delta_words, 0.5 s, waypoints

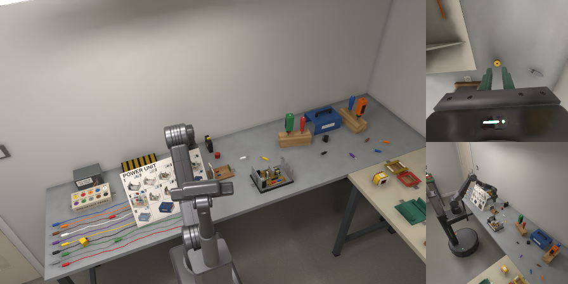R -226 1399 1378, 0 100 0, -38 0 92, 21. Base. Camera 1470, -5 67 74, 100 8 0

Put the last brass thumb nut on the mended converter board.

R left 1 down 32 open 5 B500500500
